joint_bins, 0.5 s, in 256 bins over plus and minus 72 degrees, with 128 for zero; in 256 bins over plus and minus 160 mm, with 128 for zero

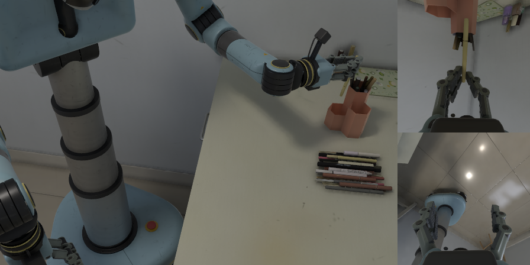R joints 9 0 107 0 -114 0, 402 -241 819, 0 0 -100, 0 -100 0, 104. L joints -5 26 105 -58 -88 -98, 377 593 958, 16 98 -11, -99 16 1, 9. Torso joints 480. Camera 859 -215 1550, -59 41 -70, 57 82 0

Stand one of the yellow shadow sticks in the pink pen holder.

128 128 128 128 128 128 255 128 126 123 125 131 133 15 128
